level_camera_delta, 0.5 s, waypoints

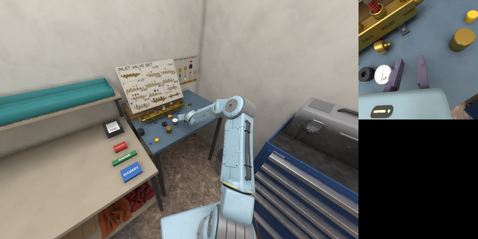R 53 574 774, -18 53 83, 98 0 22, 31. Head -13 38. Camera 1461, 0 62 78, 100 0 0

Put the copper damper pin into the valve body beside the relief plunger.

R514518481503500501500 E500499
